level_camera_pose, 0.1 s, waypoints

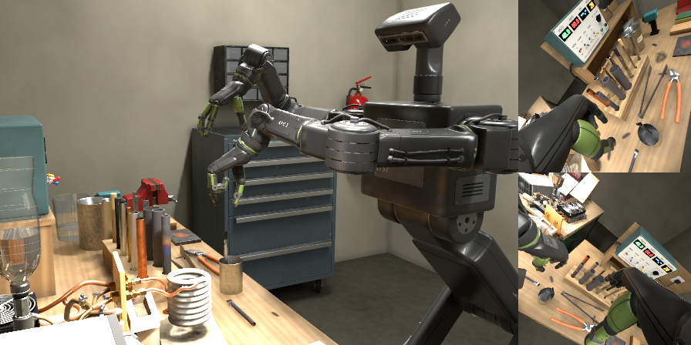R -89 137 1371, 0 100 0, -89 0 -46, 96, tips 15 -12 123, 21 106 124, 4 106 125, -13 107 122, -28 104 102. L -80 286 1201, 0 100 0, 99 0 -14, 16, tips 15 -25 124, 15 -69 125, 6 -44 74, -10 -40 66, -21 -39 60. Camera 536, 0 18 98, 100 0 0
R478534593500600500411500454096t500500500i500500500m500500500r500500500l500500500 L480572550500600500599500486016t500500500i500500500m500500500r500500500l500500500

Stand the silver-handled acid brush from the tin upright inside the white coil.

L479576556499600500598501482017i499500500r500501500l501500499
